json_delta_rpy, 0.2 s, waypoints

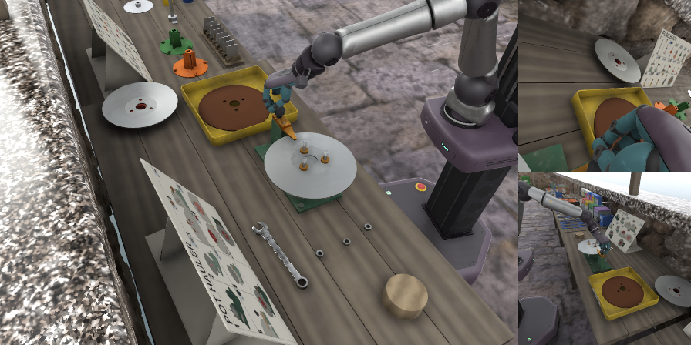R 653 -43 931, 1 0 -100, 82 -58 1, 0, tips 30 59 113, 22 57 124, 0 59 124, -10 43 56, -22 42 51. Base. Camera 914 859 1674, -16 -66 -73, -98 22 1

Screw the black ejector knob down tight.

{"arm": {"position": {"x": -5.5, "y": -0.2, "z": -1.5}, "rotation": {"roll": -0.1, "pitch": 0.7, "yaw": -2.4}, "grip": 0.12, "thumb": {"thumb_x": -13.0, "thumb_y": -27.0, "thumb_z": 12.0}, "index": {"index_x": 1.8, "index_y": 3.5, "index_z": 1.5}, "middle": {"middle_x": 6.0, "middle_y": 2.0, "middle_z": 2.0}, "ring": {"ring_x": 0.0, "ring_y": -3.0, "ring_z": 10.0}, "little": {"little_x": 1.0, "little_y": -3.0, "little_z": 9.0}}, "base": {"forward": -0.3, "left": 0.0, "turn_left": 0.0}}
